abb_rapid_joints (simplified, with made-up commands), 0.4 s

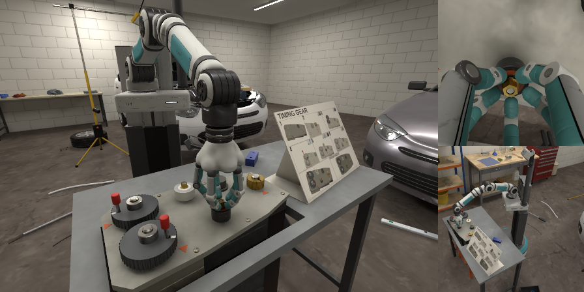R joints -22 65 54 0 60 -55, 720 263 104, 0 0 -100, 23 97 0, 28, tips 0 -22 147, 21 -7 146, 13 18 146, -13 18 147, -20 -6 146. Torso joints 745. Base. Camera 1139 197 385, -93 14 -33, 16 99 -2
MoveAbsJ [-21.7,65.3,54.5,0.1,60.1,-55.3], v10, fine, tool0;
g_MoveTo 27.8;
Set_thumb [0.0,-21.5,146.5];
Set_index [20.5,-6.6,146.4];
Set_middle [13.2,18.0,146.3];
Set_ring [-12.6,17.9,146.7];
Set_little [-20.3,-6.2,146.2];
Set_torso [745.4];
Set_base [0.0,0.0,0.0];

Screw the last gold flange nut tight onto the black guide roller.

MoveAbsJ [-21.7,65.4,54.1,0.0,60.4,-104.5], v10, fine, tool0;
Set_thumb [0.0,-21.2,146.5];
Set_index [20.6,-6.7,146.4];
Set_middle [12.9,18.0,146.3];
Set_ring [-13.2,18.3,146.9];
Set_base [0.0,0.1,0.0];
